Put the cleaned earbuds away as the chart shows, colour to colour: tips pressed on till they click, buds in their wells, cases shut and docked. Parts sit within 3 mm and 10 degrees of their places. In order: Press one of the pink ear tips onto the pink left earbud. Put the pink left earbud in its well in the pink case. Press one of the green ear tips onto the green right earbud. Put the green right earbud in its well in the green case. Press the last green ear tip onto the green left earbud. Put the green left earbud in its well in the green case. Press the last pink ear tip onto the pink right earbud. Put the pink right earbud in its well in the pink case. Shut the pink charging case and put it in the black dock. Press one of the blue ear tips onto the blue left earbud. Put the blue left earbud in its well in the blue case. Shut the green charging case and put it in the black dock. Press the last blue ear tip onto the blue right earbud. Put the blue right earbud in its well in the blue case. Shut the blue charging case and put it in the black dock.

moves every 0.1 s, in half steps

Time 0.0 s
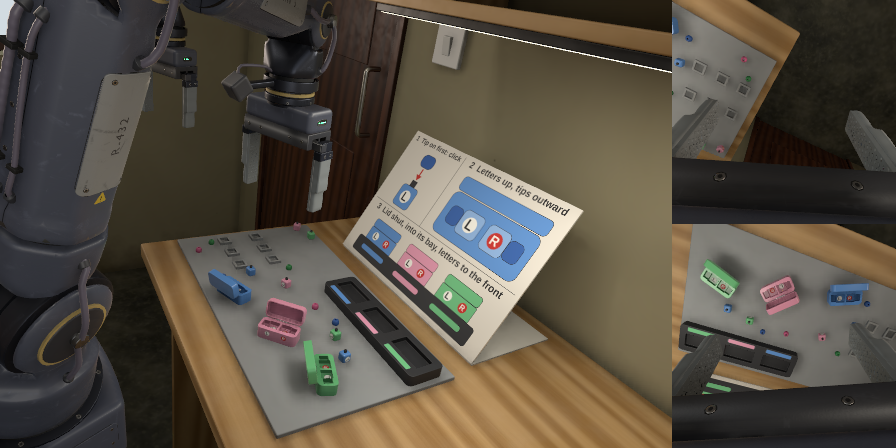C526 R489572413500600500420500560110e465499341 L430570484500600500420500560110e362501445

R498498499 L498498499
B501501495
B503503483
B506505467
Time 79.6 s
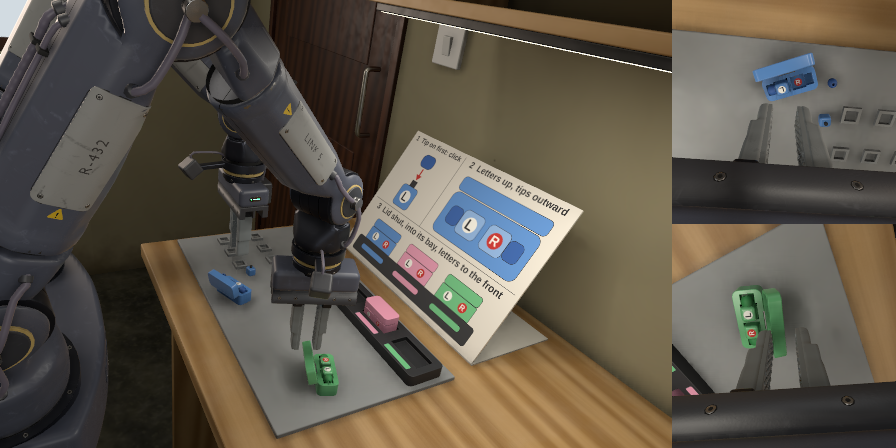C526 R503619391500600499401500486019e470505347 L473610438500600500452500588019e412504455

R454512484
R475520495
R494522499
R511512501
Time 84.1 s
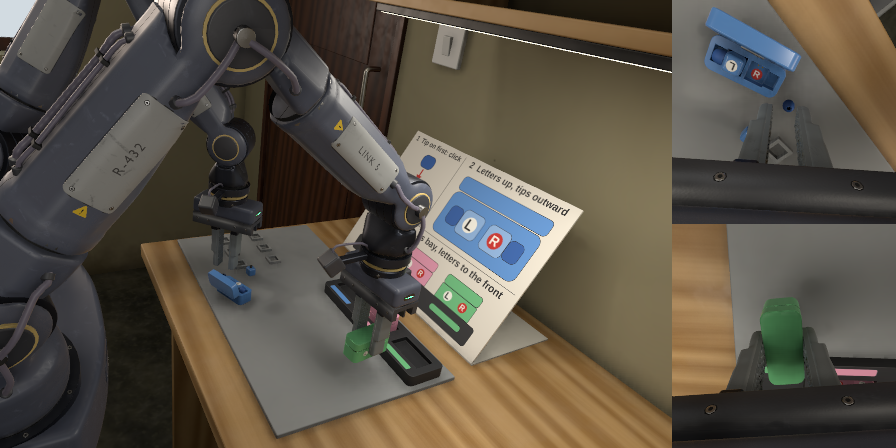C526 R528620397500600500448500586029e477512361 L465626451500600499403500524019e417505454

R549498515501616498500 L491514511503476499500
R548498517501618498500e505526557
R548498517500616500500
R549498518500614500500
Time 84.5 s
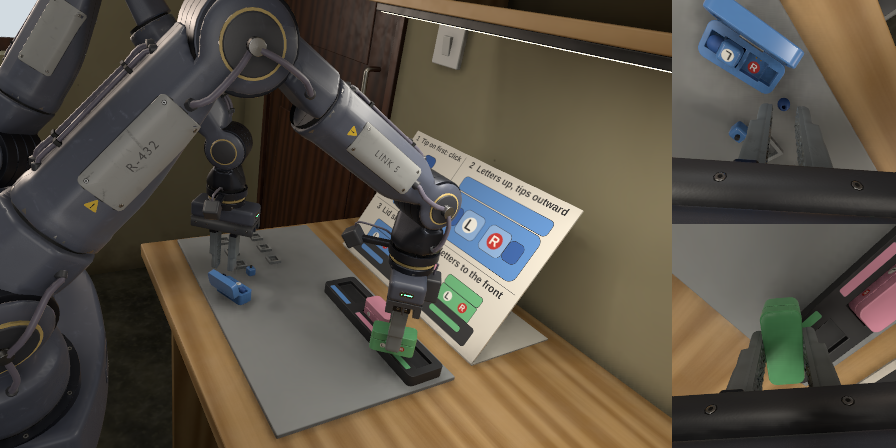C526 R538620401499600500527500596029e478517372 L464627452500600501401500517019e417506453

R550500516498614499500
R546502516498612499500
R535506515501588498500
R523510508501560498500
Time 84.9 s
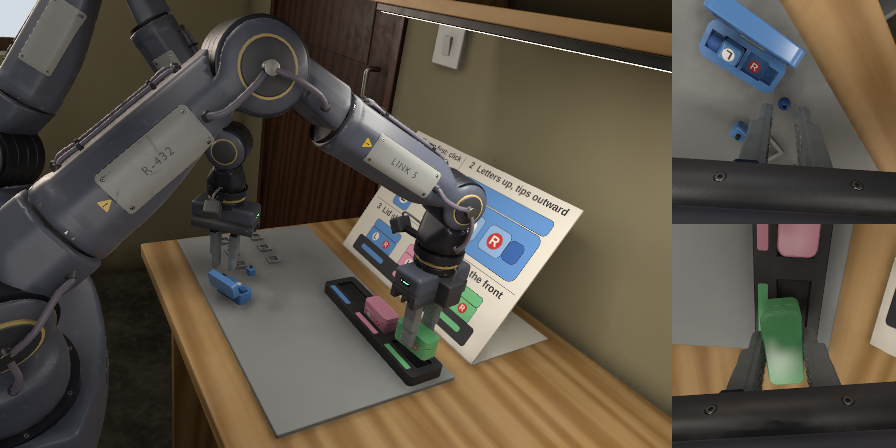C526 R547621404500600500583500556029e481524381 L464627452500600501401500517019e417506453

R512508502501530498500
hold
hold
hold
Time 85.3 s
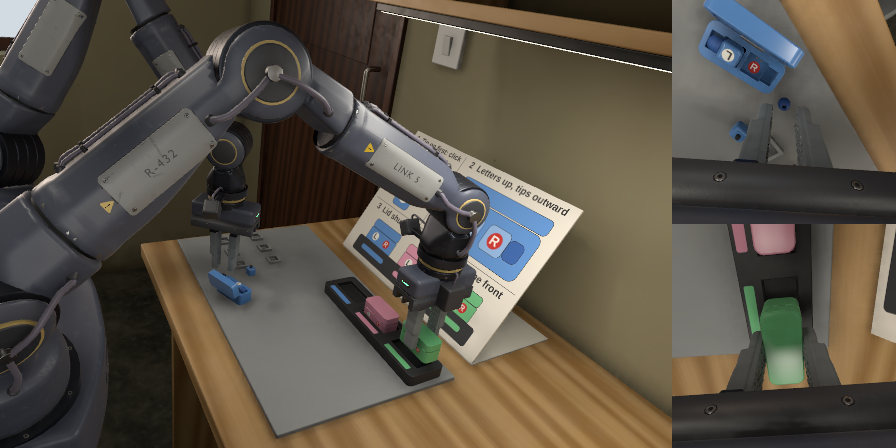C526 R548622404500600500587500549029e482526382 L464627452500600501402500517019e417506453

R491506511500500500500
R488514518
R489518517
R494514506
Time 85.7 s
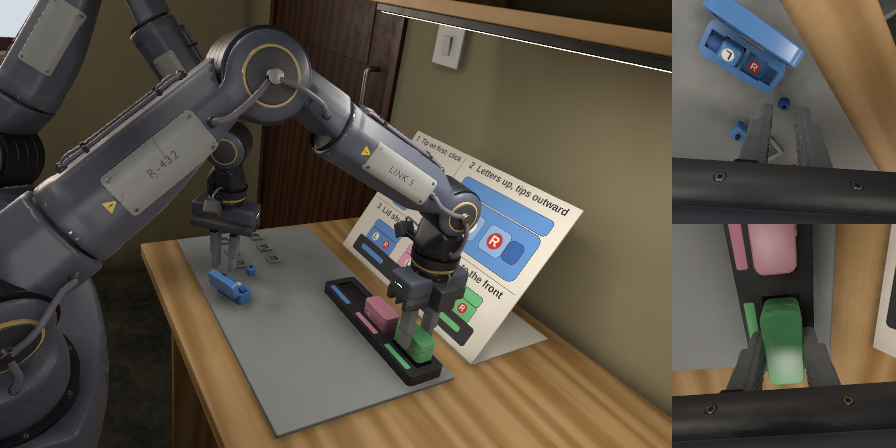C526 R546625407500600500587500549029e482527384 L464627452500600501402500517019e417506453

R497510498
R499510497
R498512499
R498510499
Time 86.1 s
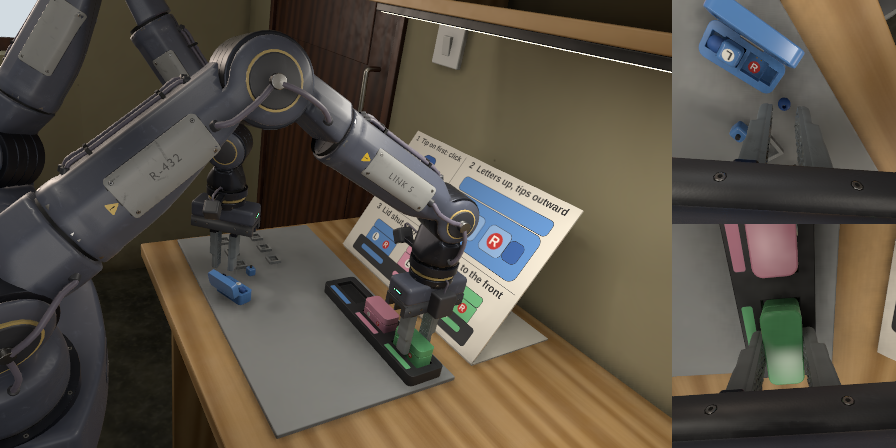C526 R546627407500600500587500549029e482528384 L464627452500600501402500517019e417506453

R498506499
hold
hold
R498498499500500500506 L498510499
L498520499
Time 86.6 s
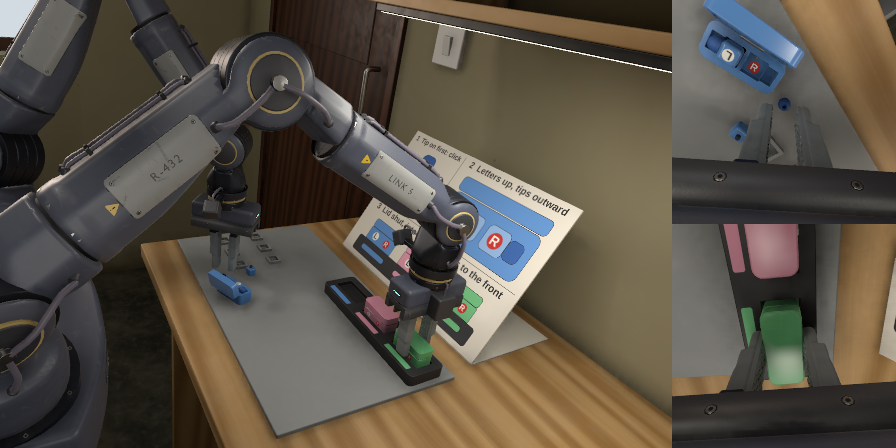C526 R546628407500600500587500549029e483529384 L464628451500600501402500517019e418506453

L497524501
L497520501
L498514499
R498500499500500500510 L498506499498500499496
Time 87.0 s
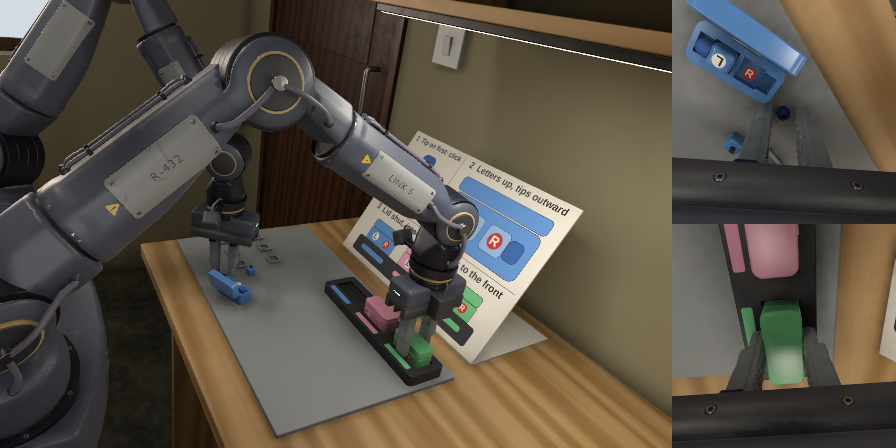C526 R546628407500600500587500549030e483529384 L464632452500600501402500517019e421508453

L498502499
hold
hold
hold
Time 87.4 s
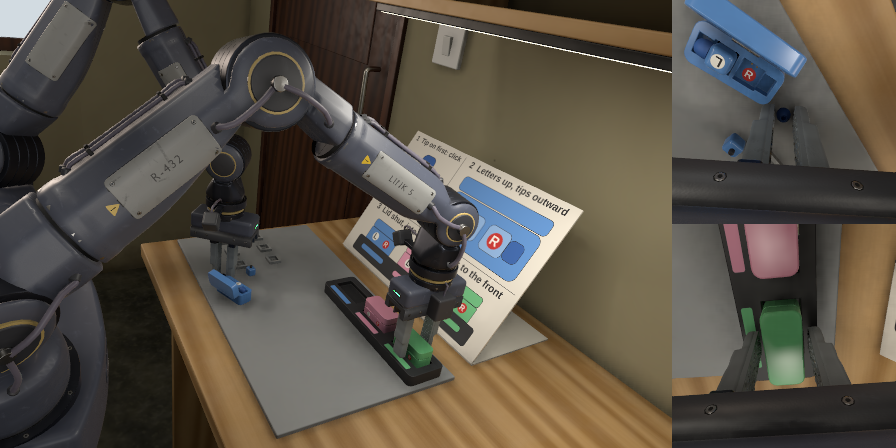C526 R546628407500600500587500549040e483529384 L464633452500600500402500517015e421508453

L498498499500500500496
hold
L500498500500500500497
hold
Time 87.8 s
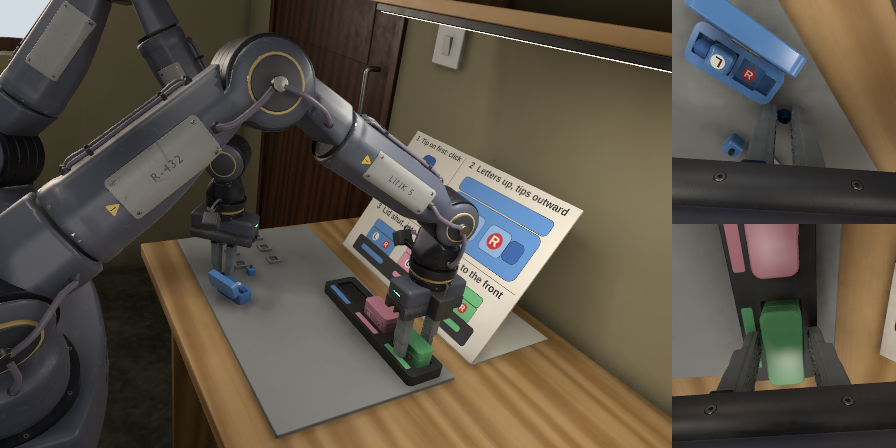C526 R546628407500600500587500549040e483529384 L464633452500600500402500517012e421508453

hold
R497494501 L500496500
R497474501 L513474510500506500500
R496448500 L531452519500510500500
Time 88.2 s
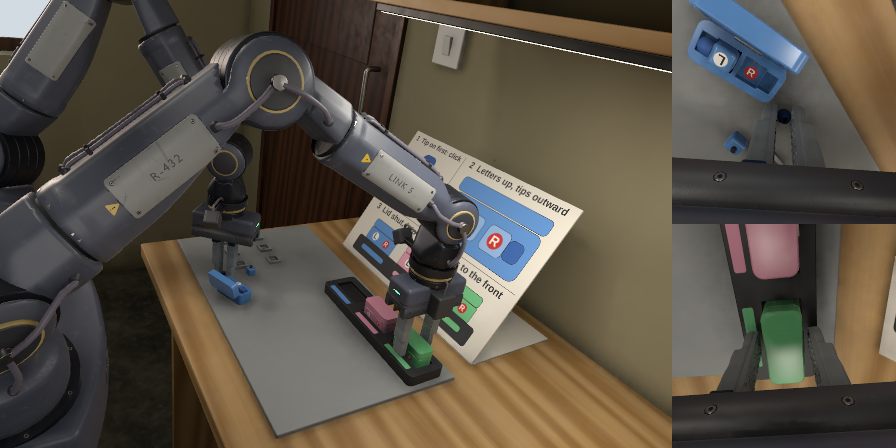C526 R546626407500600500587500549040e482528384 L465631452500600500402500519012e421508454

R482420504501492498500 L549444532500516500500
R461410508500484500496 L557456538500520500500
R431430517500472500500 L545478530500516500500
R408466522500462500500 L522502514500508500500e515514518
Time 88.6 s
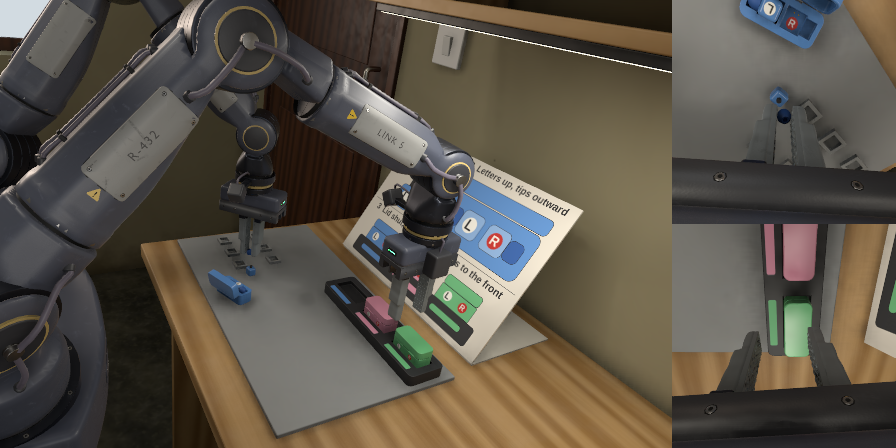C526 R539611409500600500581500558040e474518380 L476622459500600500405500530012e420509457

R394492526500458500500 L505508503
R397498525499458502496
R417498518499466502500
R443498512500476500496 L498500499
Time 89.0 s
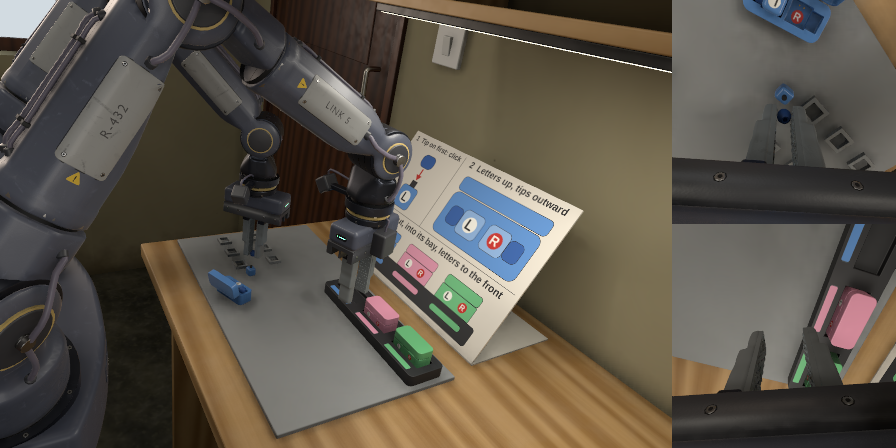C526 R519610414500600500562500579032e463509378 L476623459500600500405500531012e421510459

R472500505
R490500501500496500496
hold
hold
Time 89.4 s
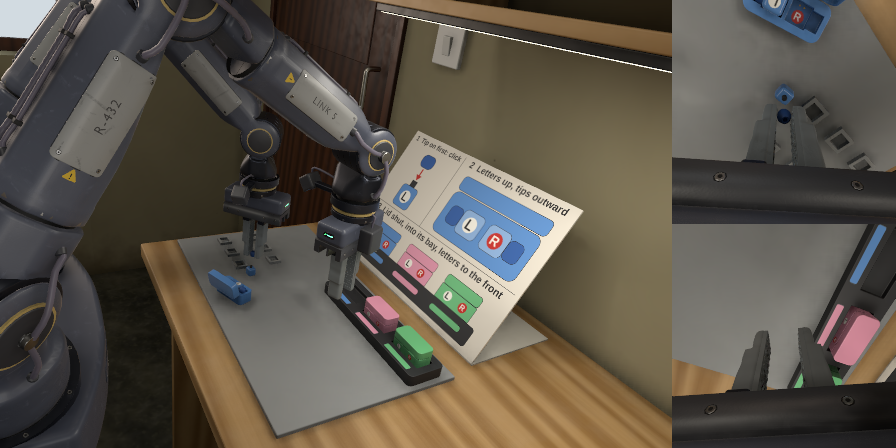C526 R516610415500600500557500582024e462508377 L477624459500600500405500531012e421510459

L497508494500500500494
L495518488500500500494
L495520488500500500494
L497516494
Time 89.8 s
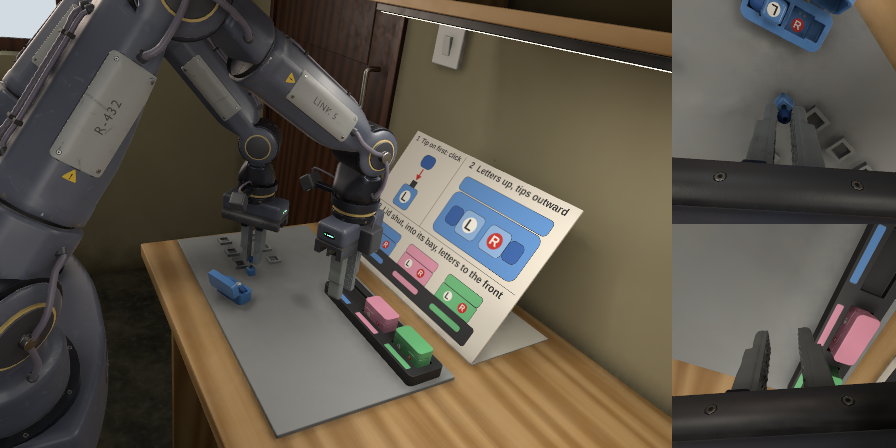C526 R516610415500600500558500582024e462508377 L476627458500600500405500531011e423511458

R498498499 L497512498
L498510499
L498506499
hold
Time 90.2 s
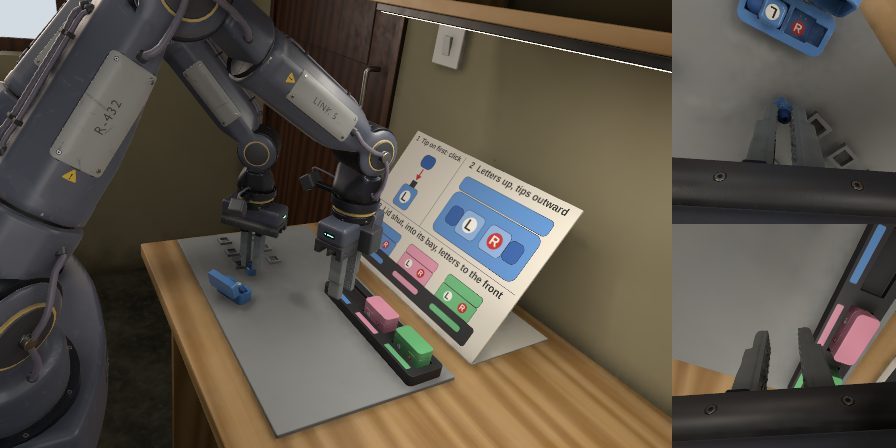C526 R516610415500600500558500582024e462508377 L476629458500600500405500531011e424511458

L498500499
hold
hold
L498504499
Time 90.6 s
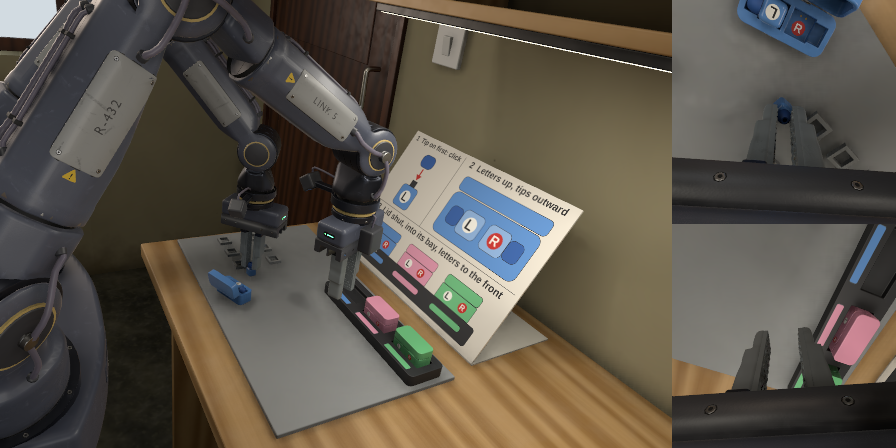C526 R516610415500600500558500582024e462508377 L476629458500600500405500531011e424512458

L496510500
L496512500
L495514502
hold
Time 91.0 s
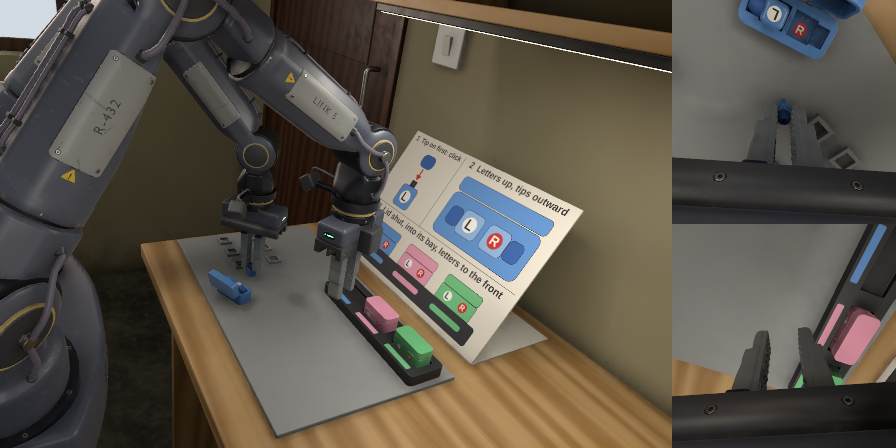C526 R516610414500600500558500582024e462508377 L476630457500600499405501531011e425512458

hold
L495502502
R495498502501502503500 L496490500500504500500
R476496510511504513500 L499468493494518494500
